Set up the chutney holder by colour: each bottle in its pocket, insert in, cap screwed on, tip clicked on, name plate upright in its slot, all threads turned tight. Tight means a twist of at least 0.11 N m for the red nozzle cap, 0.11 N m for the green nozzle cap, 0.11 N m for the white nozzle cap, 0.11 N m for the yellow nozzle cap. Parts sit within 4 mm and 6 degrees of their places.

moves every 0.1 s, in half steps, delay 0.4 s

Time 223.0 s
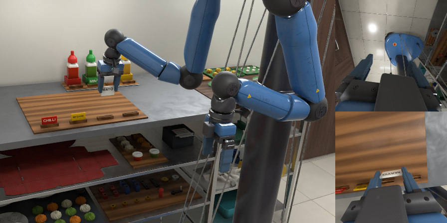C522 R449643651488597522588500547056e528617624 L545645508500600500462500593094e617608538

R491494627
R489498625
R488504627
R488512627501502502500
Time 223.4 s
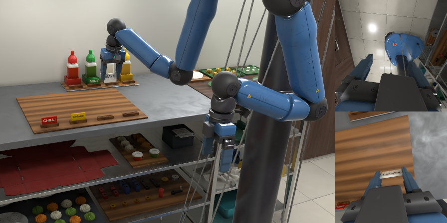C522 R448639679488597522588500547056e518615633 L545645508500600500462500593094e617608538

R488524624
R489538615
R489556597
R492570572
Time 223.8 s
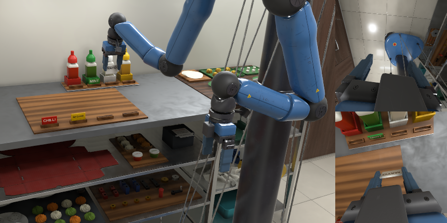C522 R446639707488597522589500546056e509609647 L545645509500600500462500593094e617608538

R495564538
R497550513
R497526500
R500508497
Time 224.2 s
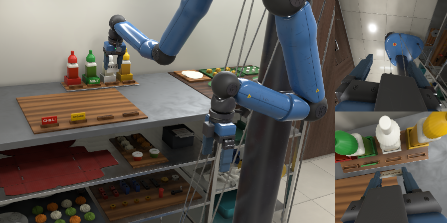C522 R444649730488597522589500546056e504602659 L545645509500600500462500593094e617608538

hold
hold
R499506498
R499512498
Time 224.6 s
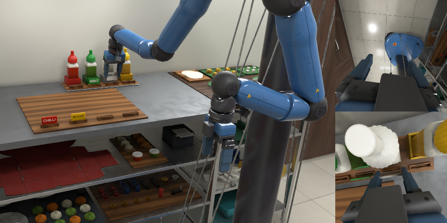C522 R443657733488597523589500546056e504602660 L545645509500600500462500593094e617608538

R499514498
R499514498
R500514500
R500514500
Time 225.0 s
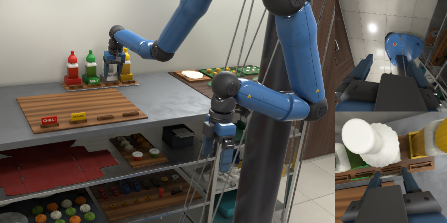C522 R443658733488597523589500546056e504602660 L545645509500600500462500593094e617608538

R500510500
R500508500
hold
hold
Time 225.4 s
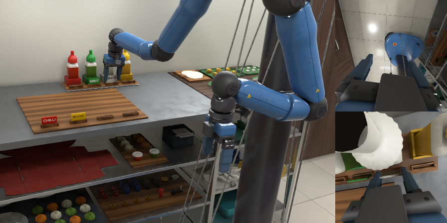C522 R443662733488597523589500546056e503602660 L545645509500600500462500593094e617608538

R500502500499500498515
hold
hold
hold
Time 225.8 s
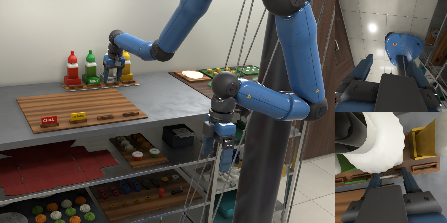C522 R443663733488597523589500546056e503602660 L545645508500600500462500593094e617608538

hold
hold
R500488500
R502468499
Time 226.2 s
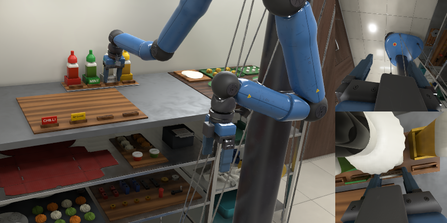C522 R443663733488597523589500546061e503602660 L545645509500600500462500593094e617608538

R497446484
R492430462
R486428433
R482440406
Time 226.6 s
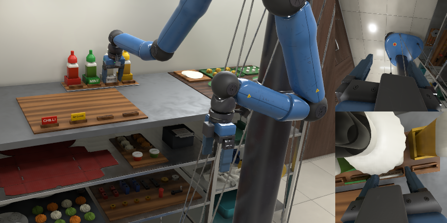C522 R443661733489597523589500546071e503602660 L545645509500600500462500593094e617608538

R478456391500500500503
R477468384
R477476381
R477482381
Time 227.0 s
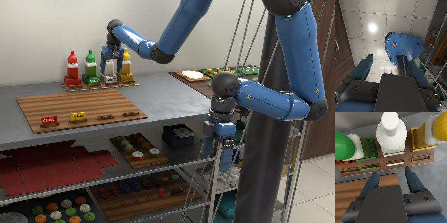C522 R441647722488597523589500546071e505606652 L545645509500600500462500593094e617608538

R479486380499498498503
R480488379
R480490379500500500500
R480494379
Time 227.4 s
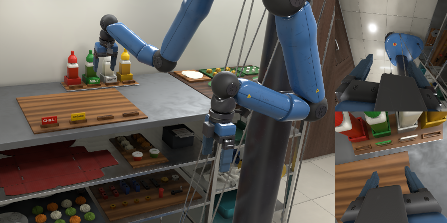C522 R436640697488597523589500546074e507610641 L545645508500600500462500593094e617608538

R480496379
R482500380
R483502379
R485508378
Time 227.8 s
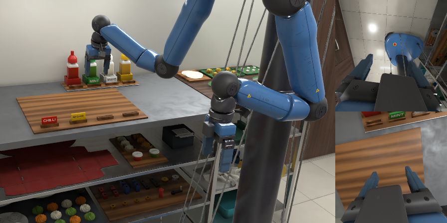C522 R432637670488596524589499546074e508612631 L545645509500600500462500593094e617608538

R486516379
R486526382
R489540395498498501500
R491556417
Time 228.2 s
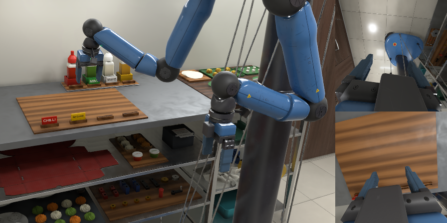C522 R428638643488596524589499546074e508613623 L545645509500600500462500593094e617608538

R495560444
R498552476
R499536496
R500514500
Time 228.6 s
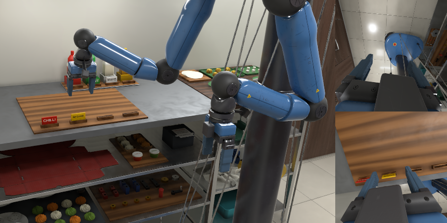C522 R426645619488596524588500547074e508613617 L545645508500600500462500593094e617608538

R500502500
hold
hold
R501512502
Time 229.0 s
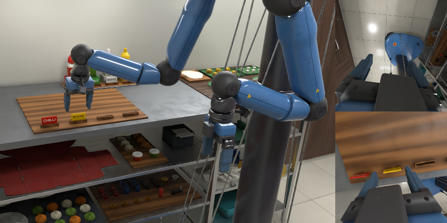C522 R425655614488597523588500547074e509613616 L545645509500600500462500593094e617608538

R504524502
R503532500
R500532500
R500526500
R500518500500500500478
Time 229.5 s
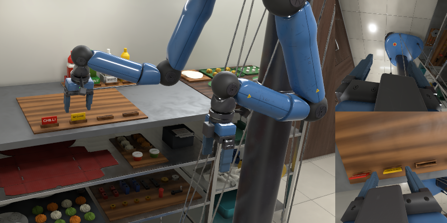C522 R425656614488597523588500547074e510613616 L545645508500600500462500593094e617608538

hold
R500502500
hold
hold
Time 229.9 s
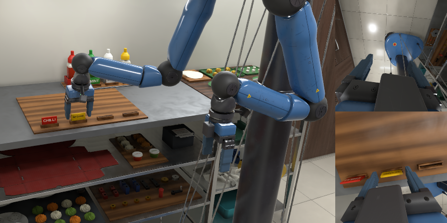C522 R426663614488597523588500547074e511613616 L545645509500600500462500593094e617608538

hold
R500496500
R500484500
R501466502
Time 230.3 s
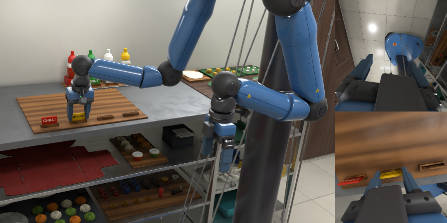C522 R426664614488597523588500547056e511613616 L545645509500600500462500593094e617608538

R504446515
R511432535
R522432567
R532442595
R538456612
